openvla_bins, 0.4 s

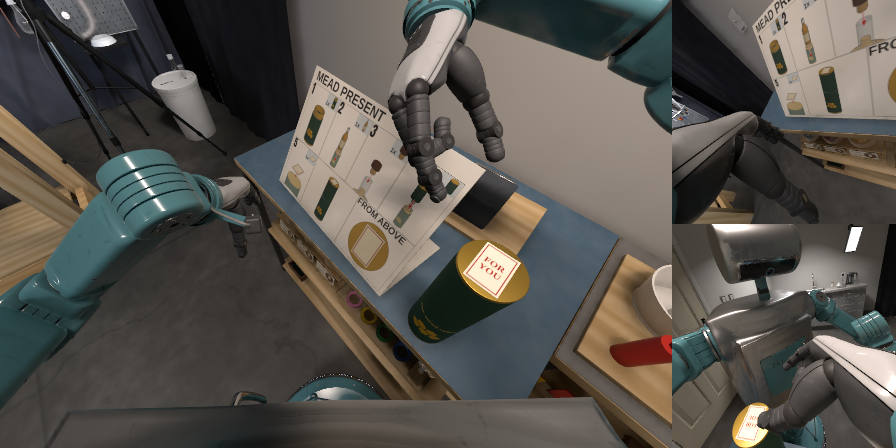R 120 -53 225, 46 87 14, -81 48 -34, 47, tips 15 4 124, 15 89 126, 6 44 74. L -166 0 461, 0 58 81, 2 81 -58, 96, tips 15 12 123, 21 -106 124, 4 -106 125. Base. Camera 499, 0 -58 -81

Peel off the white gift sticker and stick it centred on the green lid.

done
